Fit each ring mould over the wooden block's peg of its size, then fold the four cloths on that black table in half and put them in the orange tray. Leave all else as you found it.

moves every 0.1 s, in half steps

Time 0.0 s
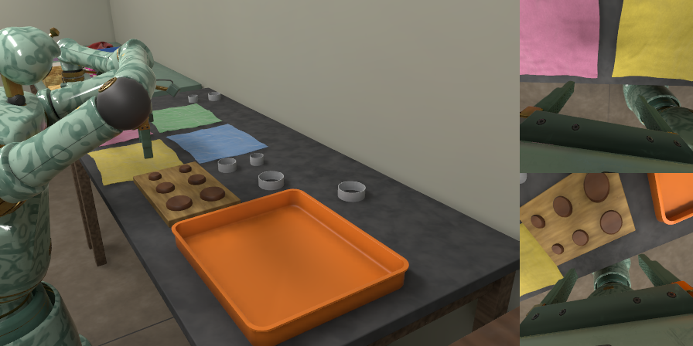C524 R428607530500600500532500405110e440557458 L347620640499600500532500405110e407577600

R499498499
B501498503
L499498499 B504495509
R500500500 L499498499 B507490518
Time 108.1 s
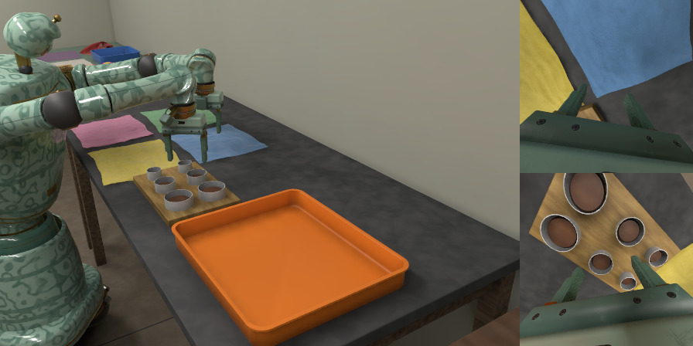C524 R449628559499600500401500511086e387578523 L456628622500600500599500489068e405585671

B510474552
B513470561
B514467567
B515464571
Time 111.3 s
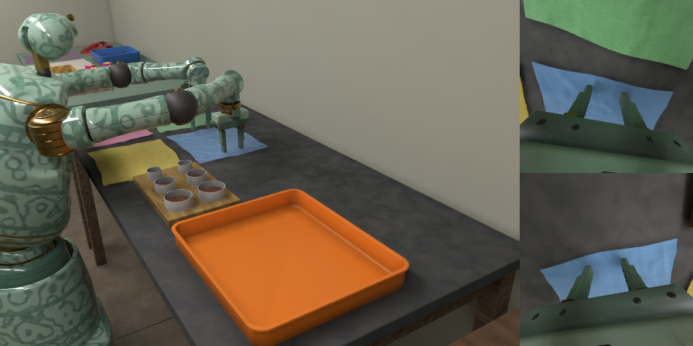C524 R474648624500600500413500450051e446589557 L442646680500600500587500550050e370596690

R499514499 L499512499
R500510500 L499510499
R500506500 L500508500
R499504499 L500504500
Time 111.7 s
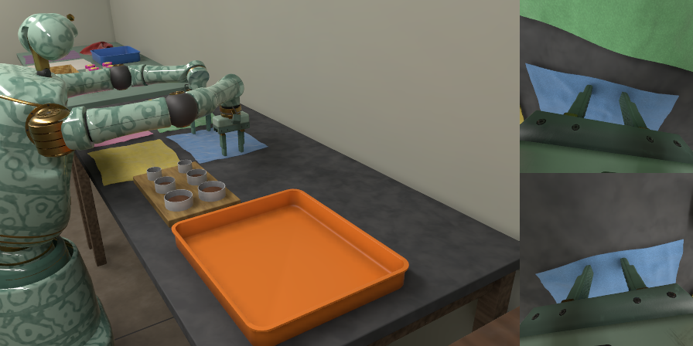C524 R474650624500600500413500451051e446590557 L442649680500600500587500550050e370597690

R499502499 L499500499
hold
R497500500500500500497
R499500499500500500496
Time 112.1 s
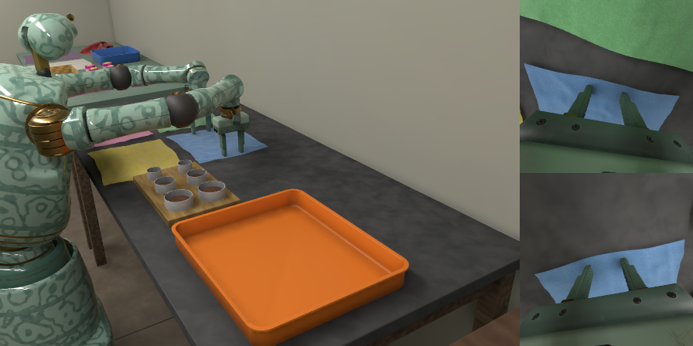C524 R474651624500600500413500451051e446590557 L442649680500600500587500550050e370598690

hold
R499500499500500500503
hold
hold
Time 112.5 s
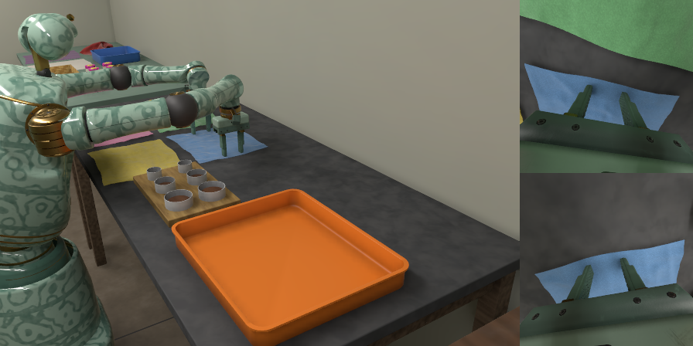C524 R474651624500600500413500450050e446590556 L442649680500600500587500550050e370598690

hold
R499502499 L499502499
R499504499
R500506500 L499504499
L500506500
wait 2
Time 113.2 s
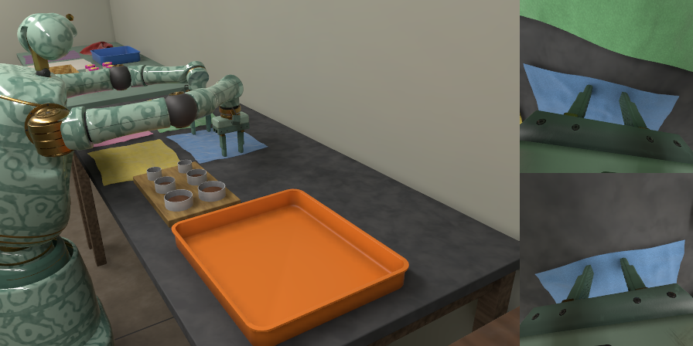C524 R474651624500600500413501450050e446591557 L442649680501600501587499550050e370598690

R499506499499500501497 L499506499499500501497
hold
R499506499500500500497 L499506499499500501497
hold
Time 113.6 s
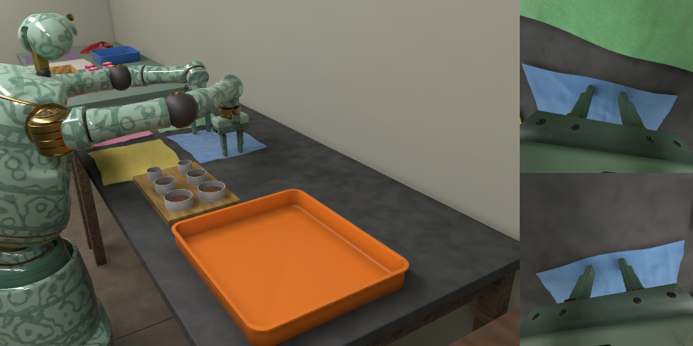C524 R474651624501600500413501450045e446591556 L442649680501600501587499550045e370598690

R499506499500500503497 L496506498499502501497
hold
R500508500500500500497 L497506497498500504497
hold
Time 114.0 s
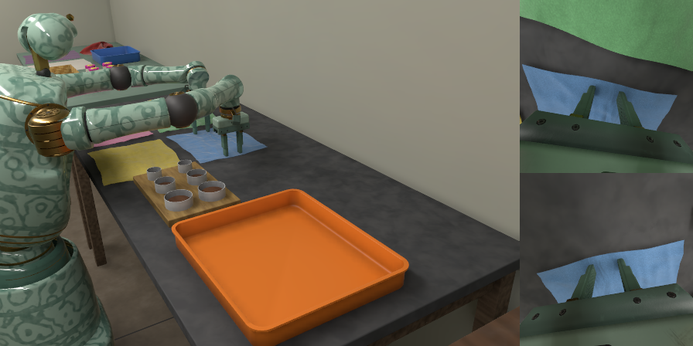C524 R474651624501600500413501450040e446591556 L442649680501600501587499550040e370598690

R499506499499500501497 L497506497499500501497
hold
R497506500500500500497 L496506498499500501497
hold
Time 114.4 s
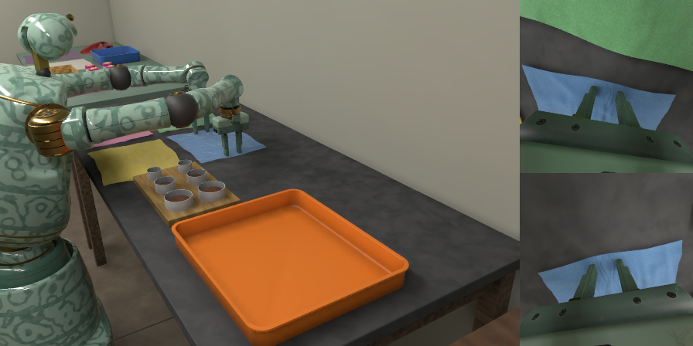C524 R474651624501600500413501450035e446591557 L442649680501600501587498549035e370598690

R499506499500500503497 L496506498498500504497
hold
R499508499500500500497 L499506499499500501497
hold
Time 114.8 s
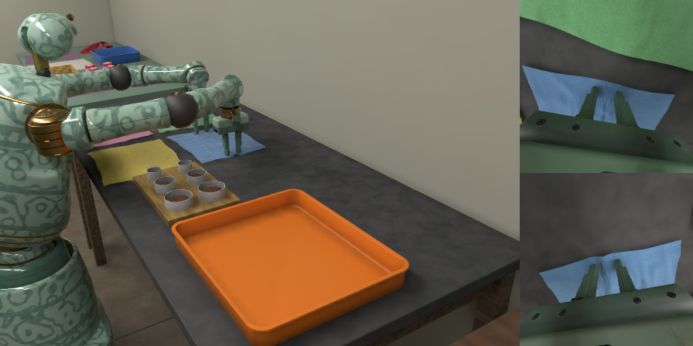C524 R474651624501600500413501450030e446591556 L442649680501600501587499549030e370598690

R497506500499500501497 L496506498499498501497
hold
R499506499500500500497 L496506498500500503497
hold
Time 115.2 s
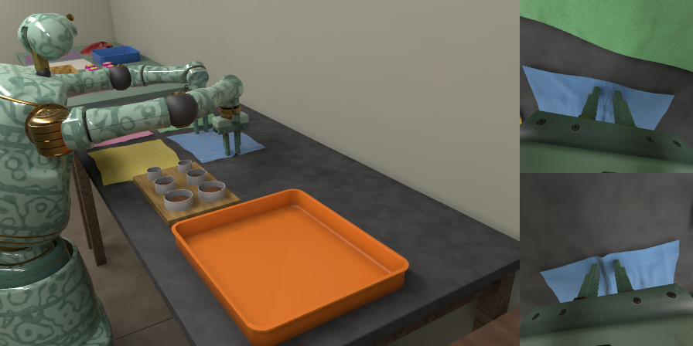C524 R474651624501600500413501450026e446590556 L442649680501600501587499550025e370598690

R499506499500500503497 L499506499499500501497
hold
R500508500500500500497 L496506498499500501497
hold
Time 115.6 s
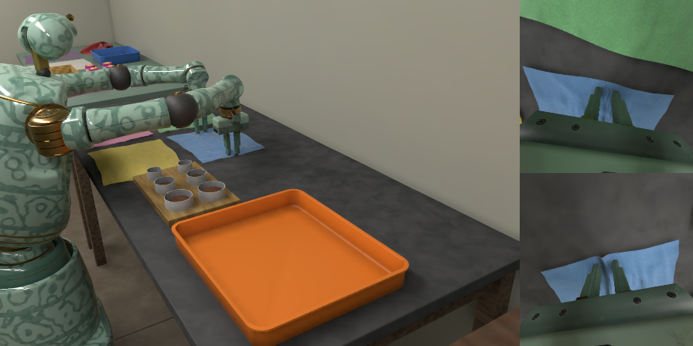C524 R474651624501600500413501450021e446591557 L442649680501600501587498550020e370598690

R497506500499500501497 L499506499500500503497
hold
R499506499500500500497 L499506499499500501497
hold
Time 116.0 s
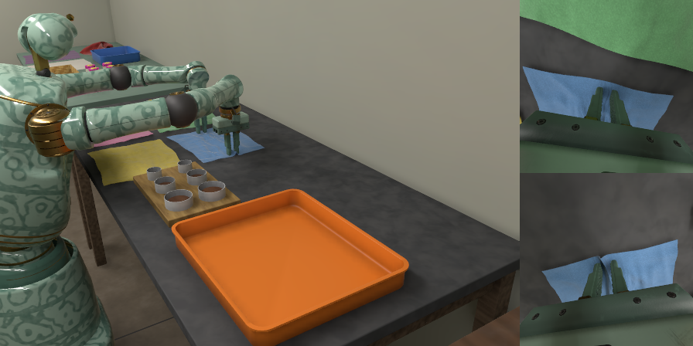C524 R474651624501600500413501450016e446590557 L442649680501600501587499550015e370598690

R499506499500500503497 L497506497499500501497
hold
R499506499500500500497 L496506498499500501497
hold
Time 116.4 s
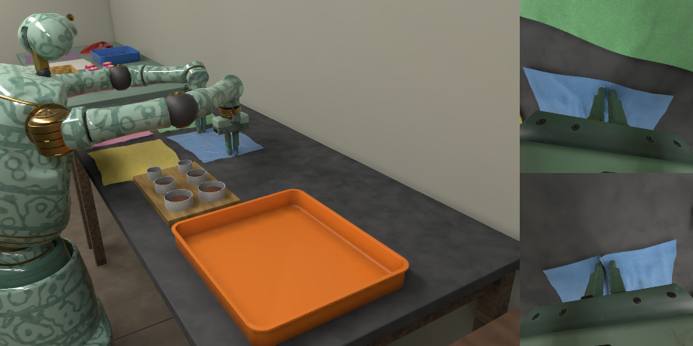C524 R474651624501600500413501450012e446591557 L442649680501600500587499549009e370598690

R499506499499500501497 L499506499499500501497
hold
R499506499500500500497 L499506499500500503497
hold
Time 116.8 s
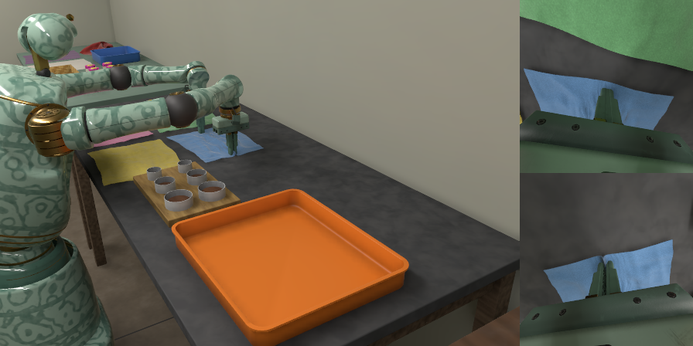C524 R474651624501600500413501450003e446590556 L442649680500600501587499549000e370598690

hold
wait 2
R500506500499500501496
hold
hold
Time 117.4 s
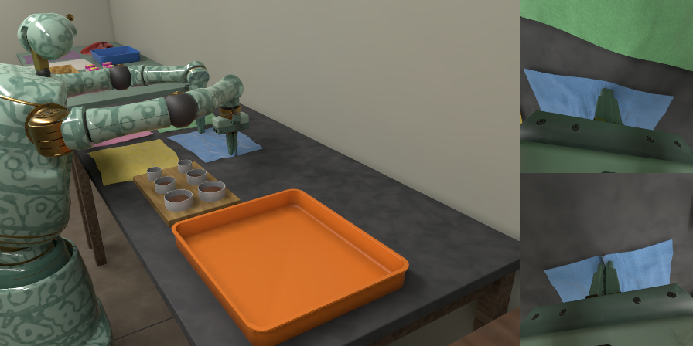C524 R474651624500600500413500450002e446590557 L442649680500600501587499549000e370598689

R499506499501500501508 L499502499
L499498499
L499492499
L499488499499500499500
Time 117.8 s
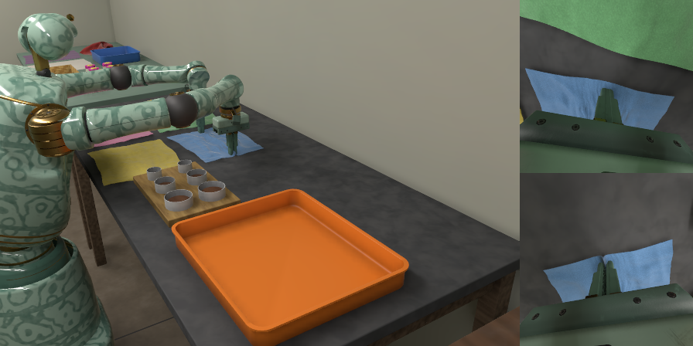C524 R474651624500600500413500450003e446591556 L442649680500600500587500549000e370597689

L500488500
L500490500
hold
hold
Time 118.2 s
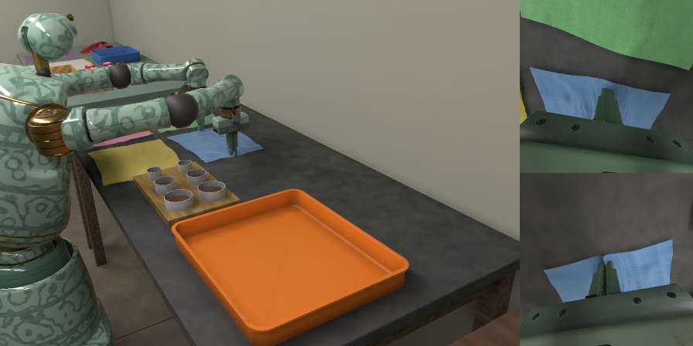C524 R474651624500600500413500450003e446591556 L442647680501600500587500549000e370596690

hold
hold
L500500497501500499540
L503500495501500499540
L503500495500500500540
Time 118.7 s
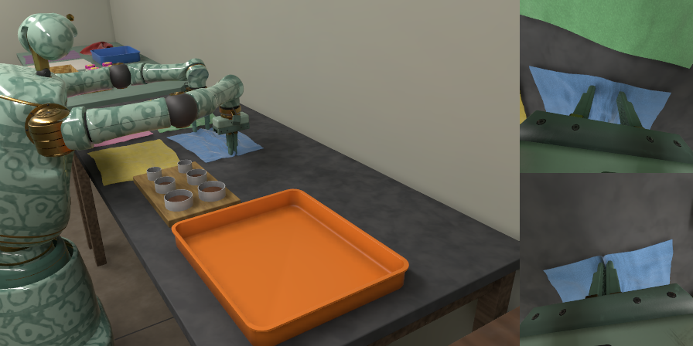C524 R474651624500600500413500450003e446591556 L442647679501600500587499549054e370596690

L503502495
L502504496
L500506497
L500506497
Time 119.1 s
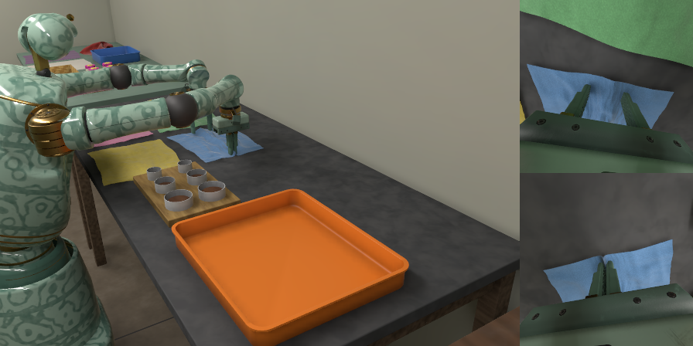C524 R474651624500600500413500450003e446591556 L443648679501600500587499549056e371597689

L500506497
L500506500
L500506500
L500506500
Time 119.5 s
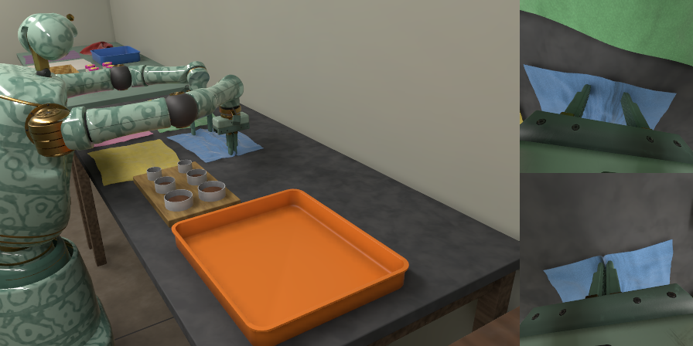C524 R474651624500600500413500450003e446591556 L443649679501600500587499549056e371598689

L499506499
L499508499
hold
hold
L500508500499500501497
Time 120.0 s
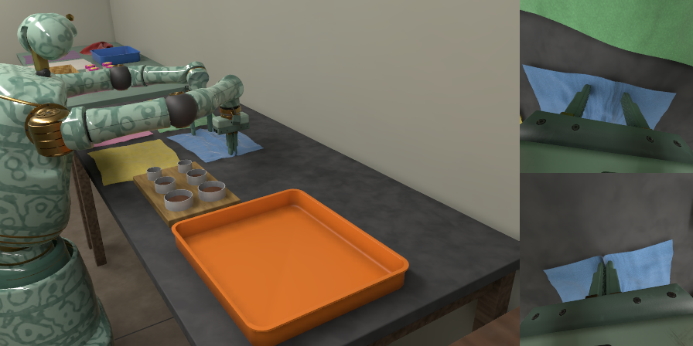C524 R474651624500600500413500450003e446591556 L443649679502600501587498549056e371598689

hold
L499508499500500503497
hold
L497508497499500501497
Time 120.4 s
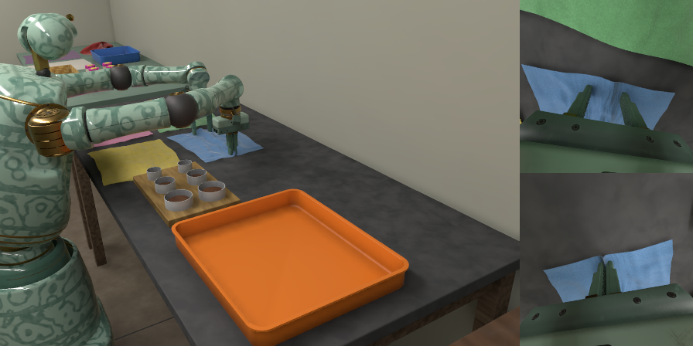C524 R474651624500600500413500450003e446591556 L443649679501600501587498549051e371598689

hold
L497508497499500501497
hold
L499508499499500501497
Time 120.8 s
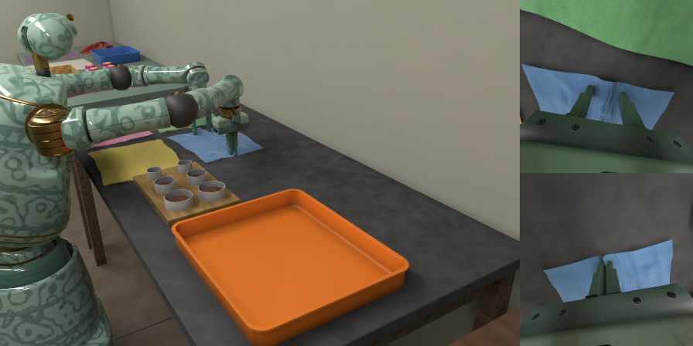C524 R474651624500600500413500450003e446591556 L443649679502600501587498549046e371598689

hold
L499508499499500501497
hold
L499508499499500501497
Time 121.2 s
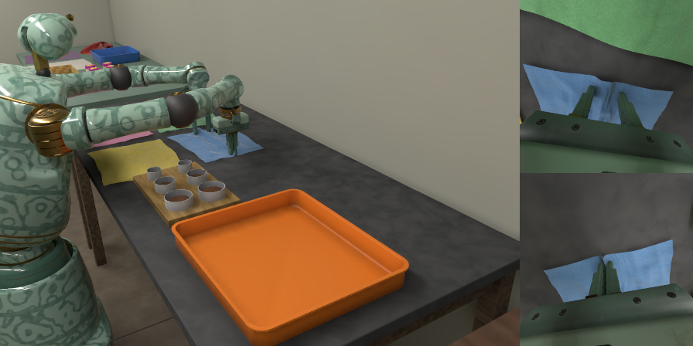C524 R474651624500600500413500450003e446591556 L443649679502600501587498549042e371598689

hold
L496508498499500501497
hold
L499508499500500503497
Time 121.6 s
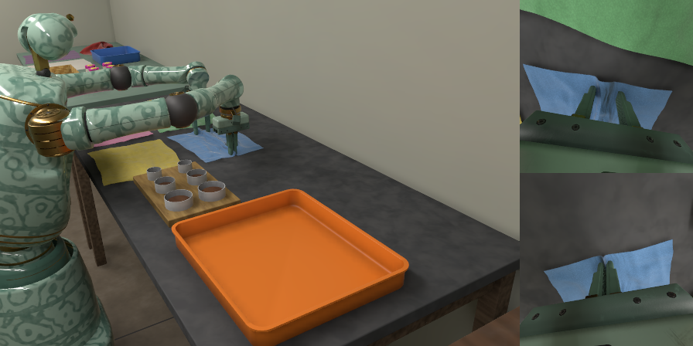C524 R474651624500600500413500450003e446591556 L443649679502600501587498549037e371598689

hold
L499508499499500501497
hold
L496508498499500501497
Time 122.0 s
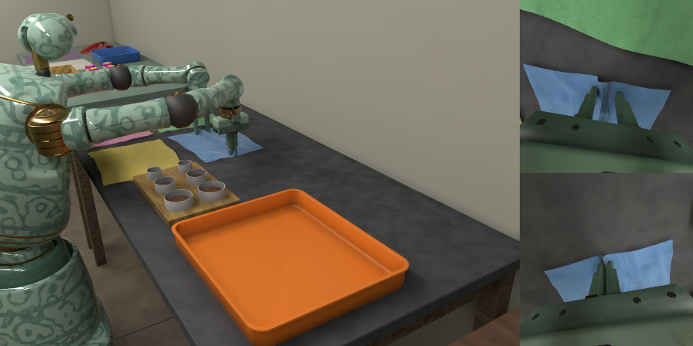C524 R474651624500600500413500450003e446591556 L443649679502600501587498549032e371598689

hold
L497508500499498501497
hold
L499508499500500503497
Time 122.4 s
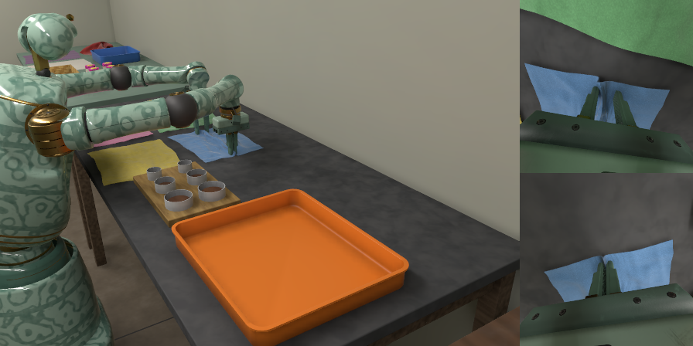C524 R474651624500600501413500450003e446591556 L443649679502600501587498550028e371598689

hold
L496508498499500501497
hold
L497508500499500501497
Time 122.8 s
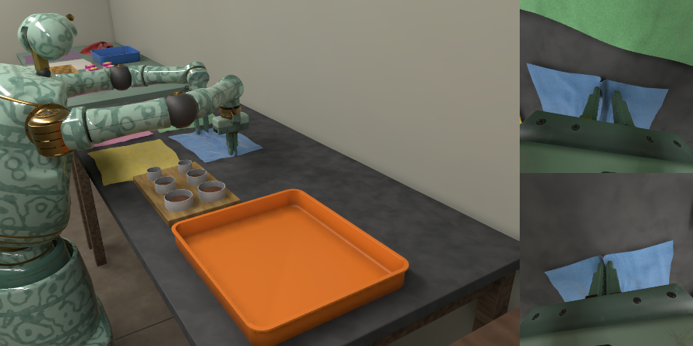C524 R474651624500600500413500450003e446591556 L443649679502600501587498550023e371598689

hold
L499508499499500501497
hold
L499508499500500503497
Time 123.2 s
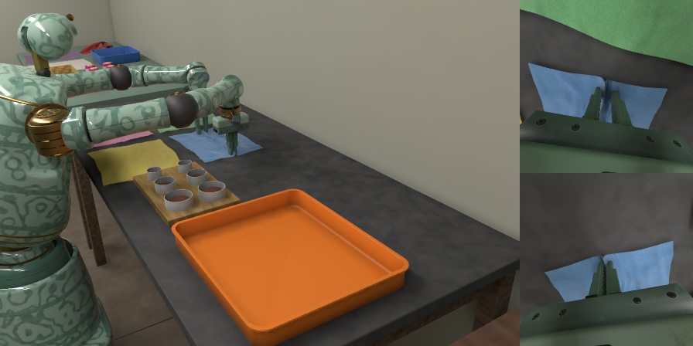C524 R474651624500600500413500450003e446591556 L443649679502600501587498549018e371598689

hold
L497508500499500501497
hold
L497508500499500501497
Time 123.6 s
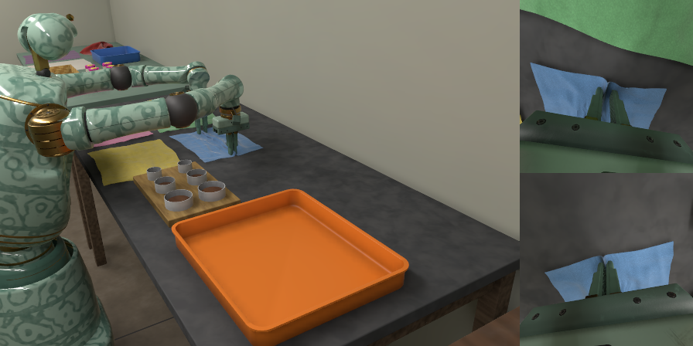C524 R474651624500600501413500450003e446591556 L443649679501600501587499549014e371598689

hold
hold
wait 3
R500506500499500501505 L499508499500500500497
L499508499500500500505
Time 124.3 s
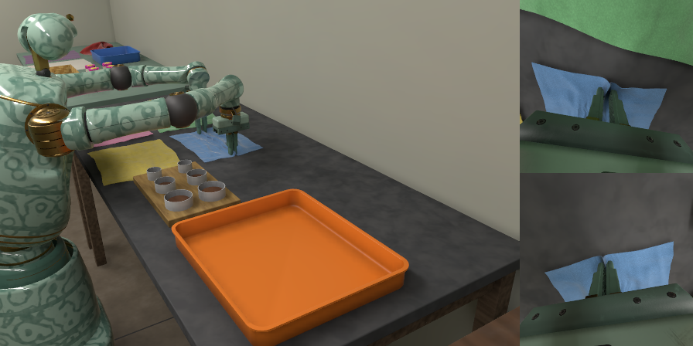C524 R474651624500600500413500450003e446591557 L443649678501600501587499549010e371598689

R500506500500500500500 L499510501499500501505
L499508501499500501505
L500508503501500501505
L500508503501500501505
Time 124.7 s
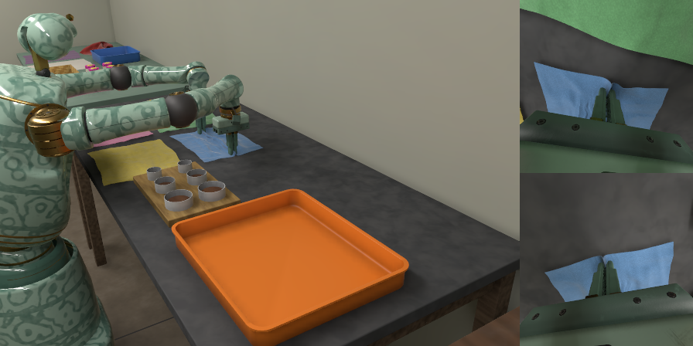C524 R474651624500600500413500450003e446591557 L443649678501600500587499549004e371598689

L500508503500500500505
L503508503500500500505
hold
hold
